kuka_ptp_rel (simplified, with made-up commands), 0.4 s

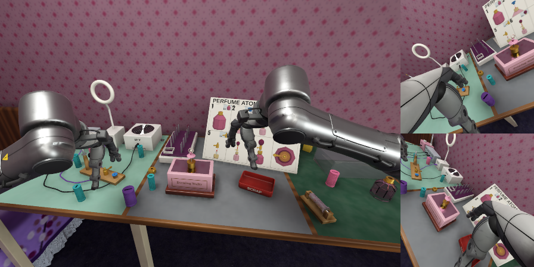R joints 72 58 -43 130 68 -95 65, 586 -141 1015, 0 0 -100, 97 26 0, 104, tips 9 -10 133, 26 112 135, 6 113 135, -11 43 71. L joints 54 61 -29 134 61 -104 67, 577 243 976, 0 0 -100, -100 0 0, 104, tips 9 10 133, 26 -112 135, 7 -113 135, -11 -43 72. Torso joints 571. Base. Camera 147 -4 1300, 89 -4 -44, -5 -100 0

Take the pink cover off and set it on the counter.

R: PTP_REL {A1 0.01, A2 -0.24, A3 -0.22, A4 -0.46, A5 -0.15, A6 0.10, A7 -0.24}
L: PTP_REL {A1 -0.08, A2 -0.09, A3 -0.14, A4 -0.44, A5 -0.16, A6 0.25, A7 -0.31}
SET_base({forward 41.7, left 41.4, turn_left -3.71})
